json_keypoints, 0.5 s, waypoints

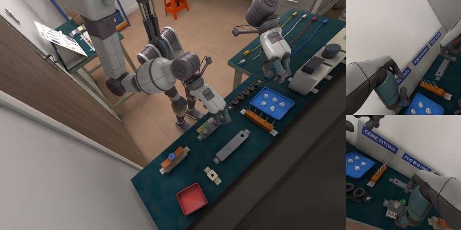R 445 -242 870, 7 -2 -100, 93 -36 7, 27, tips 24 24 134, 25 89 135, 9 55 93. L 581 -52 966, 36 -24 -90, -61 67 -42, 14, tips 24 -34 133, 26 -83 135, 9 -54 93. Camera 612 -537 1470, -47 29 -83, 78 58 -24
{"right": {"points": [437.3, -239.5, 989.9, 423.4, -233.4, 868.5, 467.1, -250.4, 871.8], "thumb": [24.4, 24.4, 133.6], "index": [24.8, 88.8, 135.2], "middle": [8.7, 54.6, 93.0]}, "left": {"points": [537.5, -23.4, 1074.1, 570.2, -40.9, 958.7, 591.4, -63.9, 973.3], "thumb": [24.1, -33.8, 133.3], "index": [25.7, -82.9, 135.4], "middle": [8.5, -54.4, 92.6]}}

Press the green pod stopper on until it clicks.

{"right": {"points": [436.9, -240.7, 1004.8, 424.2, -235.2, 883.6, 465.8, -251.4, 886.7], "thumb": [24.4, 26.4, 133.6], "index": [25.3, 89.4, 134.8], "middle": [8.7, 54.7, 93.2]}, "left": {"points": [537.7, -23.4, 1073.8, 570.5, -41.0, 958.5, 591.5, -63.8, 973.0], "thumb": [24.0, -33.4, 133.3], "index": [25.5, -82.8, 135.4], "middle": [8.5, -54.5, 92.5]}}
